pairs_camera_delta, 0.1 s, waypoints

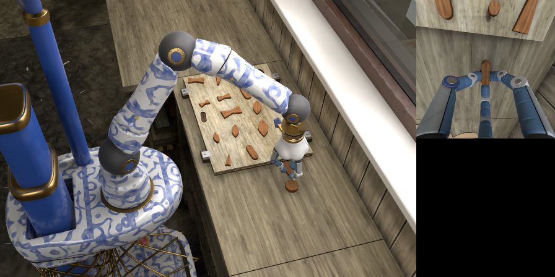R 239 91 1365, 7 66 75, 98 7 -16, 18, tips 0 -16 147, 14 9 146, -17 9 147. Base. Camera 1943, 0 -66 -75

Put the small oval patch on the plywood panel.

position x=-57 y=-41 z=+36 rotation rx=+0.2 ry=-0.7 rz=+0.0 grip=-14 thumb thumb_x=+0 thumb_y=+7 thumb_z=-3 index index_x=-8 index_y=-7 index_z=-4 middle middle_x=+4 middle_y=-2 middle_z=-1 | base forward=+0 left=+0 turn_left=+0.0
